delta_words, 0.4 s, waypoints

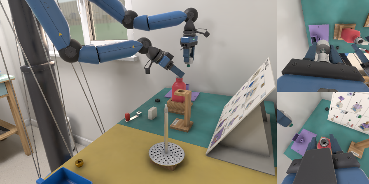R 189 244 900, 76 64 6, 8 0 -100, 46. L 266 204 1028, 0 100 0, -67 0 -74, 42. Base. Camera 434, -2 35 94, 100 6 0

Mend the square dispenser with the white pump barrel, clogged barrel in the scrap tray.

R left 16 up 17 near 2 tipaway 0 L left 4 near 5 close 9 B500500500
